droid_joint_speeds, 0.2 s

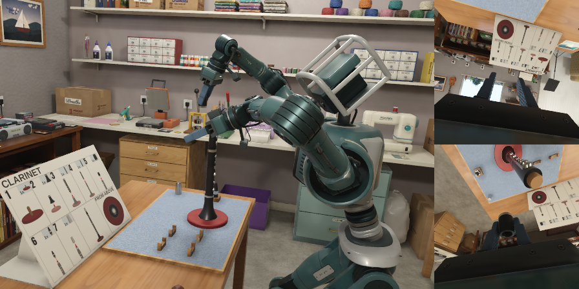R joints 130 13 -90 66 -76 102 -120, 509 -55 439, 36 -4 -93, 9 100 -1, 30. L joints 147 52 -118 132 -114 70 -95, 470 188 358, 88 1 -48, 0 100 1, 45. Torso joints 297. Base. Camera 166 1173 586, 22 -95 -23, -97 -24 6

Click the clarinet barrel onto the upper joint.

[0.38, -0.36, -0.02, -0.19, 0.38, 0.14, 0.22, 1.00, 0.01, 0.00, 0.01, -0.01, 0.03, 0.00, -0.02, 0.59, -0.007, 0.000, 0.000, 0.00]
